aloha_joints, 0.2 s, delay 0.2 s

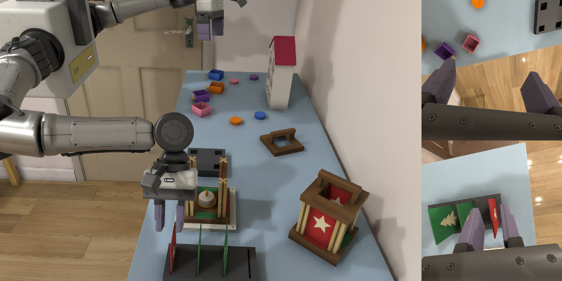R joints 100 76 -104 90 -118 93 103, 481 -638 144, 0 -51 -86, -100 0 0, 26. L joints 102 16 -76 85 100 -100 -128, 529 -1 323, 6 -13 -99, -36 -93 10, 94. Torso joints 504. Base. Camera 571 -1062 617, -3 83 -55, 100 5 1
[1.787, 0.277, -1.327, 1.492, 1.745, -1.738, -2.242, 1.00, 1.743, 1.333, -1.810, 1.564, -2.053, 1.622, 1.800, 0.27, 0.504, 0.000, 0.000, 0.000]

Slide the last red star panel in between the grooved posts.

[1.788, 0.276, -1.326, 1.491, 1.747, -1.740, -2.242, 1.00, 1.751, 1.324, -1.881, 1.558, -2.048, 1.566, 1.831, 0.27, 0.503, 0.000, 0.000, 0.000]
